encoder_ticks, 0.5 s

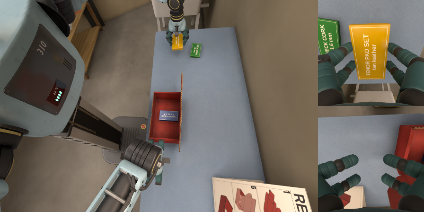R joints 108 53 -125 124 87 -67 -21, 382 -193 131, 0 0 -100, 2 100 0, 34, tips 19 -25 109, 19 25 110, -19 25 110, -19 -25 109. L joints 68 75 -88 91 83 -71 16, 448 438 77, 1 0 -100, -100 3 -1, 52, tips 19 33 131, 19 -36 131, -19 -34 131, -19 34 131. Torso joints 793. Base. Camera 458 -211 682, -13 39 -91, 99 6 -12
3278,2655,621,3461,3039,1287,1813,34,19,-25,109,19,25,110,-19,25,110,-19,-25,109,2827,2904,1051,3088,2997,1238,2226,52,19,33,131,19,-36,131,-19,-34,131,-19,34,131,793,0,0,2048

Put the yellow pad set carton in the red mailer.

3278,2655,621,3459,3039,1287,1812,34,19,-25,109,19,25,110,-19,25,110,-19,-25,109,2872,2906,1020,3397,2929,1176,2215,37,19,24,130,19,-23,130,-19,-20,129,-19,22,129,793,0,0,2048
